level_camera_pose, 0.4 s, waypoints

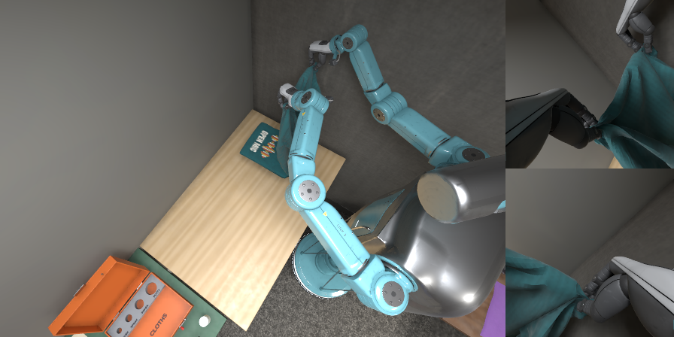R 239 777 839, -6 100 7, -69 -9 71, 0, tips 15 28 124, 21 43 123, 4 44 124. L 110 769 629, -12 97 20, 51 23 -83, 0, tips 17 -35 124, 22 -50 126, 4 -46 125. Base. Camera 1385, -2 91 42, 100 2 0
R560694460494600507431491571000t500500500i500500500m500500500 L527692407488597520551523417000t500500500i500500500m500500500 B500500500

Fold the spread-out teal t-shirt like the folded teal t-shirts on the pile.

R555700463493599508431490571000t505540481i497478486m501490493 L523698410486596524549528417000t504459478i495530482m502513492
